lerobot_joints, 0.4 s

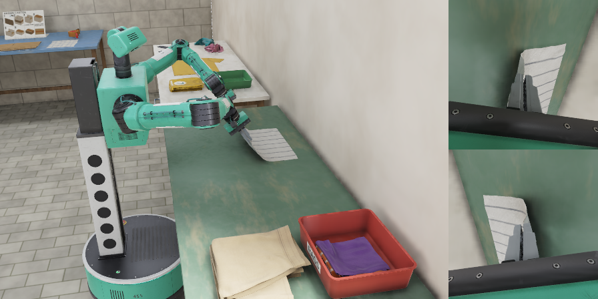R joints 109 44 -114 122 -118 68 170, 589 -173 125, 55 0 -84, -83 -11 -54, 2. L joints 107 49 -115 122 61 -59 166, 594 184 110, 54 -12 -83, 83 -10 55, 2. Torso joints 551. Base. Camera 222 -1931 968, 13 89 -45, 99 -16 -3
{"right_j1.pos": 109.2, "right_j2.pos": 43.5, "right_j3.pos": -114.1, "right_j4.pos": 122.0, "right_j5.pos": -118.4, "right_j6.pos": 67.9, "right_j7.pos": 169.9, "right_grip.pos": 2, "left_j1.pos": 107.4, "left_j2.pos": 48.6, "left_j3.pos": -115.0, "left_j4.pos": 121.8, "left_j5.pos": 60.6, "left_j6.pos": -58.9, "left_j7.pos": 166.1, "left_grip.pos": 2, "t1.pos": 550.6, "forward.pos": 0.0, "left.pos": 0.0, "turn_left.pos": 0.0}

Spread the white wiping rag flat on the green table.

{"right_j1.pos": 96.4, "right_j2.pos": 47.1, "right_j3.pos": -107.2, "right_j4.pos": 130.6, "right_j5.pos": -131.0, "right_j6.pos": 75.9, "right_j7.pos": 172.6, "right_grip.pos": 0, "left_j1.pos": 94.5, "left_j2.pos": 52.8, "left_j3.pos": -108.0, "left_j4.pos": 130.3, "left_j5.pos": 46.6, "left_j6.pos": -65.5, "left_j7.pos": 167.9, "left_grip.pos": 0, "t1.pos": 550.3, "forward.pos": 0.0, "left.pos": 0.0, "turn_left.pos": 0.0}
